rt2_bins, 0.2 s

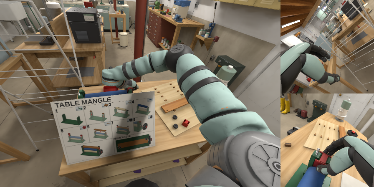R 584 -278 155, 40 -15 -91, -33 -94 1, 30, tips 12 17 104, 18 59 106, 4 60 105. L 496 398 361, 39 0 -92, -92 0 -39, 46, tips 12 -10 105, 17 -69 106, 3 -69 105. Base. Head -31 37. Camera 140 -44 601, 59 -42 -69, -52 -85 7

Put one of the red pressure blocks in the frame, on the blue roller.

0 128 128 128 128 128 128 112 128 123 128 128 136 128 128 135 128 128 128 128 128 128 128 109 128 128 128 128 128 128 128 128 128 128 128 128 128 128
